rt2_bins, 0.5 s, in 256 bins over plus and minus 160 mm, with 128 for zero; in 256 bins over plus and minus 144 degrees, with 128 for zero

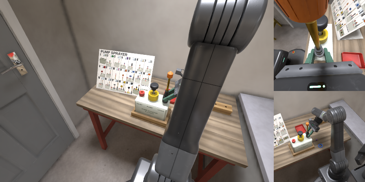R 454 94 177, -9 66 -74, 99 14 0, 31. Base. Camera -91 33 676, 69 30 -66, 40 -92 0

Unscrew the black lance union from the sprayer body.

0 128 128 128 128 128 142 254 128 128 128
